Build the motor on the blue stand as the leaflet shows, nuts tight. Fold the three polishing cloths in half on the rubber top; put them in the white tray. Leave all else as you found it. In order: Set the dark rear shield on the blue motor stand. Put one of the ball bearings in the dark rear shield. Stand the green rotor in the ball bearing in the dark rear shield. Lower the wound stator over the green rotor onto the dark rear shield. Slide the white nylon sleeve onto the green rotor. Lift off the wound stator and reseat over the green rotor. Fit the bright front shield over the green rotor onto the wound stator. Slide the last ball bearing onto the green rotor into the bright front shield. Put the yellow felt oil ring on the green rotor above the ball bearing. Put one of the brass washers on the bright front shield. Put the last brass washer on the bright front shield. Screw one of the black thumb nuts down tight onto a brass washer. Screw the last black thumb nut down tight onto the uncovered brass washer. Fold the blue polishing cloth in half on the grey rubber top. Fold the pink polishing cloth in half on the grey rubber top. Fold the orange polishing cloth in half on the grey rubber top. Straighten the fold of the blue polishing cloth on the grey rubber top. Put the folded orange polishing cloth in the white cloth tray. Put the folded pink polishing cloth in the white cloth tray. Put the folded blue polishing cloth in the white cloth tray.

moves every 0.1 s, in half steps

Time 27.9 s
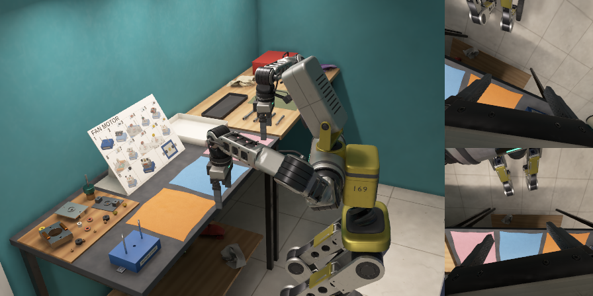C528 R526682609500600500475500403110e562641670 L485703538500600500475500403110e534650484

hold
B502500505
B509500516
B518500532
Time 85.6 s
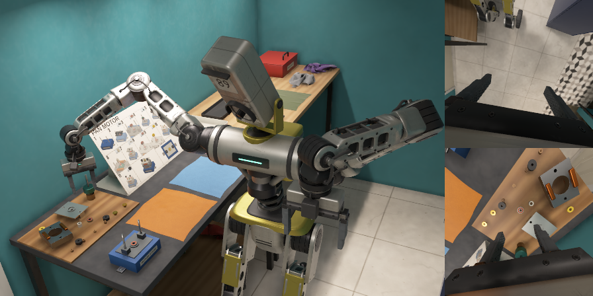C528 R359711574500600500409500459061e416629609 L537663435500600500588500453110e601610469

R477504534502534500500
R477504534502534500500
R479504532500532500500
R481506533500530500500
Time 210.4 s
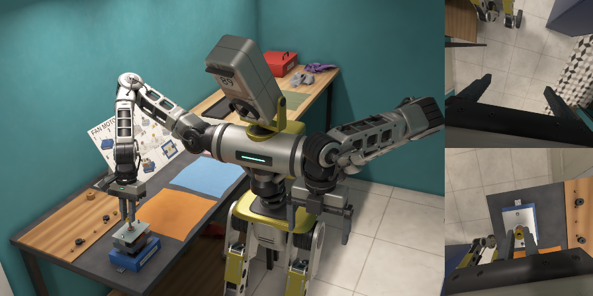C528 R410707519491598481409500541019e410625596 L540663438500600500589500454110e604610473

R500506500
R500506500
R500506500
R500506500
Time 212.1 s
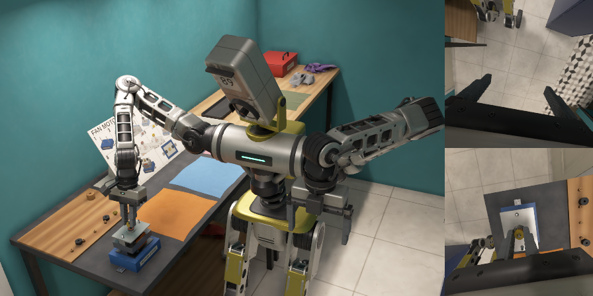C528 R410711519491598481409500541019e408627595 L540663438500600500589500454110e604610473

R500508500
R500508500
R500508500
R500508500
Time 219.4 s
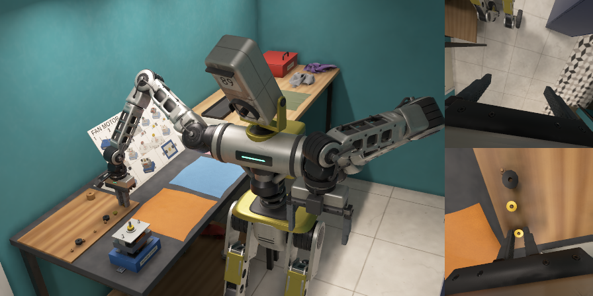C528 R388740587500600500412500547019e424629616 L540663438500600500589500454110e604610473

R500500500500500500497
hold
R500500500500500500497
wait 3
R500494500
R500488500
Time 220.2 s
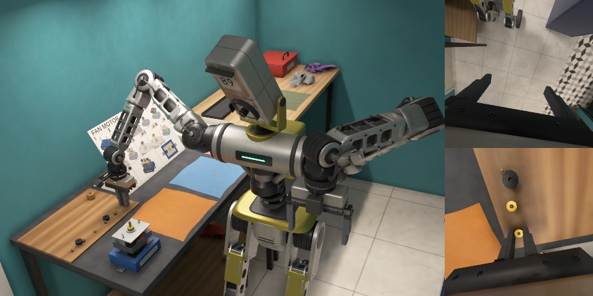C528 R388739587500600500412500547017e424629616 L540663438500600500589500454110e604610473

R500480500
R500476500
R500470500
R500462500
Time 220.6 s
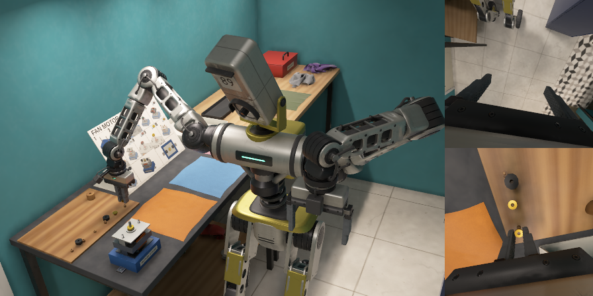C528 R388734587500600500412500547017e427626617 L540663438500600500589500454110e604610473

R502456498
R504452494
R507450483
R513450469
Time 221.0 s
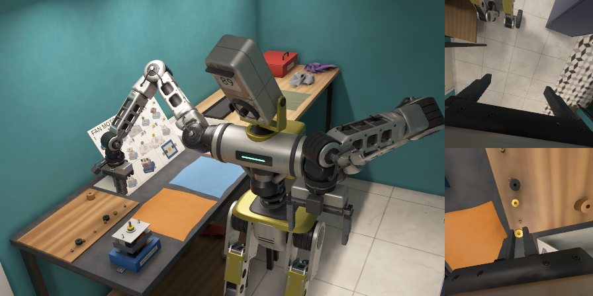C528 R389724585500600500412500547017e433621618 L540663438500600500589500454110e604610473

R520458451e510488497
R525468438
R530472430
R532474424
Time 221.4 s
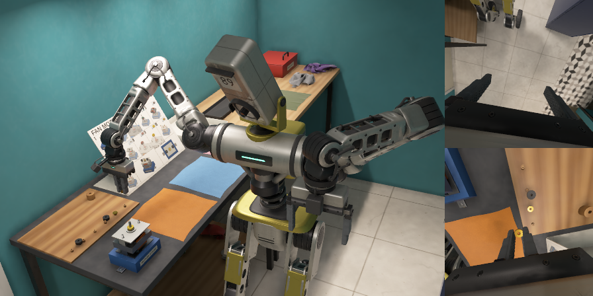C528 R394715572500600500412500547017e433618616 L540662438500600500589500454110e604610473

R535474419
R537474417
R537478421
R536484425
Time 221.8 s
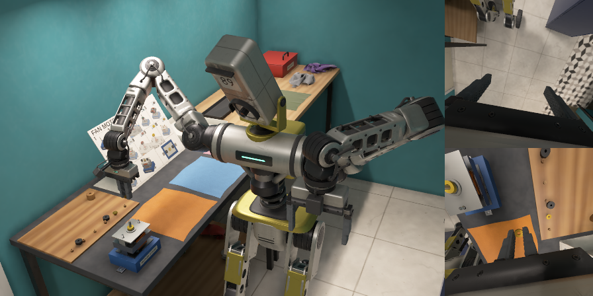C528 R402710555500600500412499547017e428617610 L540663438500600500589500454110e604610473

R534490429
R531496434
R531500440
R528502446
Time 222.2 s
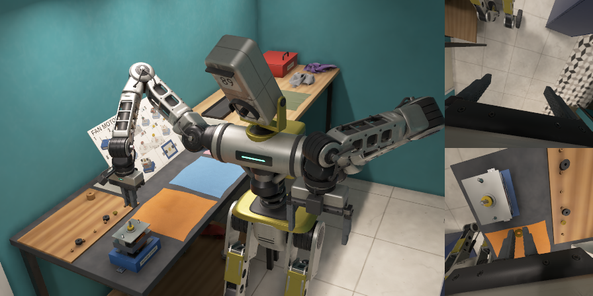C528 R409709540500600500412499547017e418620603 L540663438500600500589500454110e604610473

R526502452
R524502458
R519506465
R514510473
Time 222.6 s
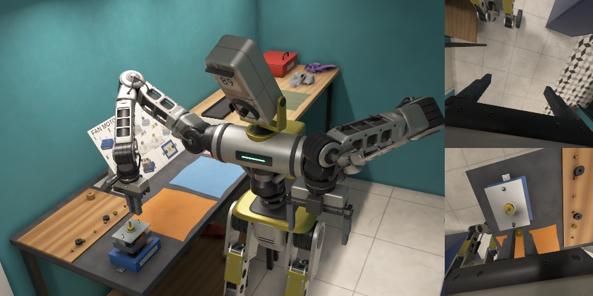C528 R414709531500600500412500547017e411624596 L540663438500600500589500454110e604610473

R507514483
R505516492
R502514498
R500510500
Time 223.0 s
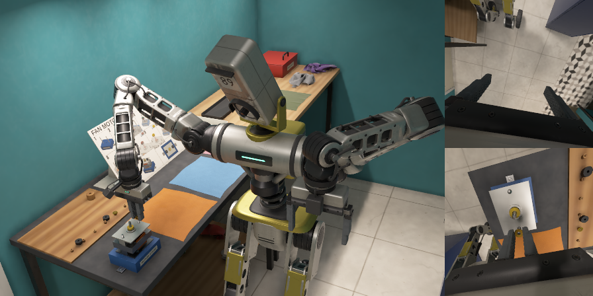C528 R415712529500600500412500547017e408626593 L540663438500600500589500454110e604610473

hold
hold
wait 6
R500502500
R500504500
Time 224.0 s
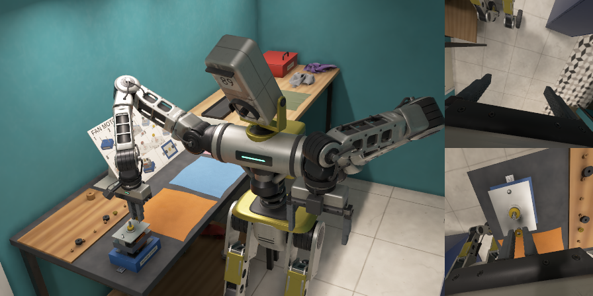C528 R415713529500600500412500547017e408627593 L540663438500600500589500454110e604610473

R500506500
R500506500
R500504500
R500504500
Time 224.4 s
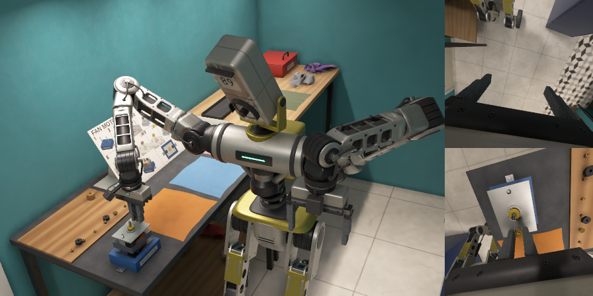C528 R415714529500600500412500548017e407627593 L540663438500600500589500454110e604610473

R500506500
R500506500
R500504500
R500504500
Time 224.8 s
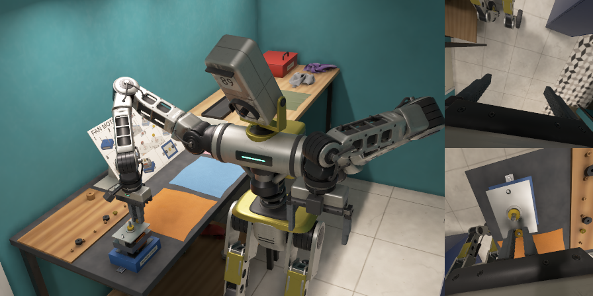C528 R415715529500600500412500547017e407628592 L540663438500600500589500454110e604610473

hold
hold
hold
R500502500
R500504500
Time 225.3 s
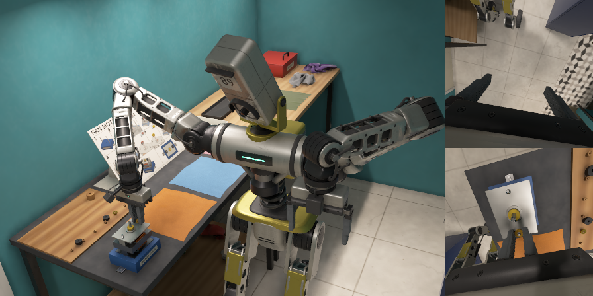C528 R415716529500600500412500547017e407628592 L540663438500600500589500454110e604610473

R500506500
R500504500
R500502500
hold
hold
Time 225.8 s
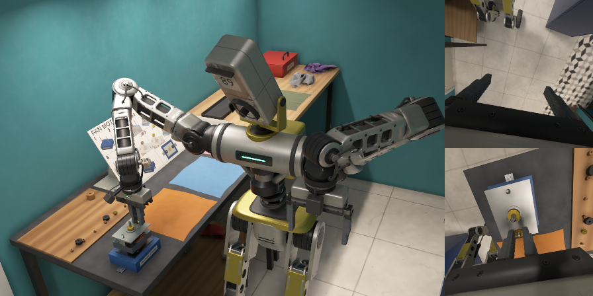C528 R415717529500600500412500547017e406628592 L540663438500600500589500454110e604610473

R500500500500500500513
hold
hold
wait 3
R500486500
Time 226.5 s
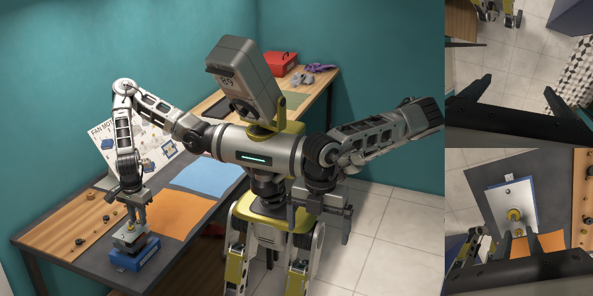C528 R415717529500600500412500547030e406628592 L540663438500600500589500454110e604610473

R498472502
R489466513
R477466530
R462478551
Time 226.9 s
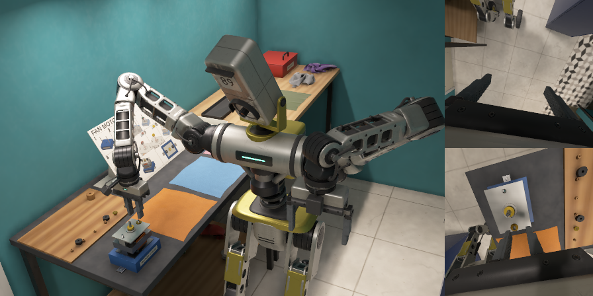C528 R413710532500600500412500547030e411625597 L540663438500600500589500454110e604610473

R446494566
R440506575
R440514577
R444522578
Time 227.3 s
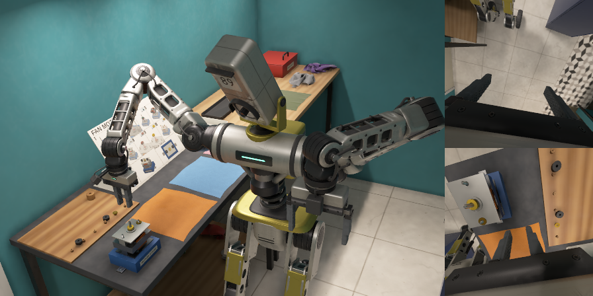C528 R400711547500600500412500548030e421621607 L540663438500600500589500454110e604610473

R445528578
R448530574
R452532570
R457532563
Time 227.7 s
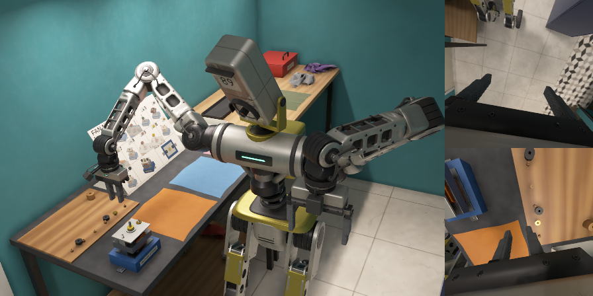C528 R389717564500600500412500547030e425622611 L540663438500600500589500454110e604610473

R461534555
R468542544
R477548532
R486550519
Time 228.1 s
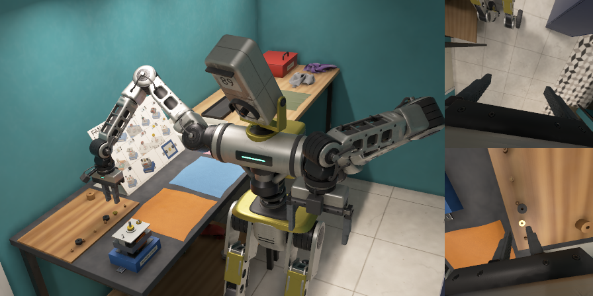C528 R382726573500600500412500547030e422625612 L540663438500600500589500454110e604610473

R495548508
R498542502
R500534500
R500528500
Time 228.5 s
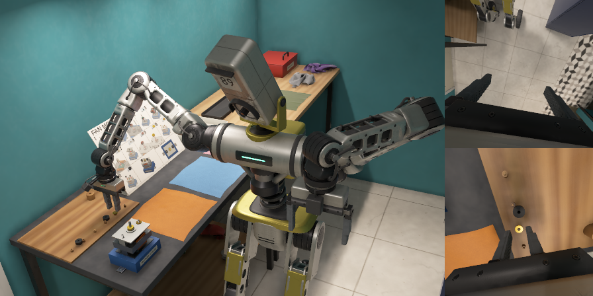C528 R381736574500600500412500547030e418630610 L540663438500600500589500454110e604610473

R500524500
R500516500
R500510500
hold
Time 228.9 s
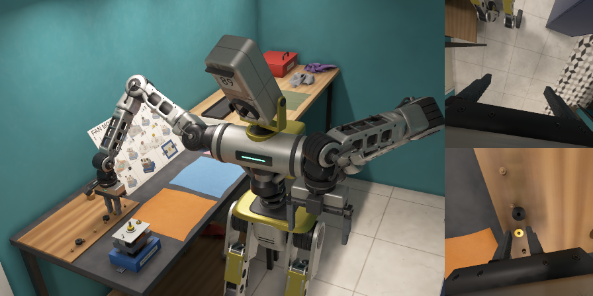C528 R381739574500600500412500547030e416631609 L540663438500600500589500454110e604610473

hold
hold
R500500500500500500497
hold
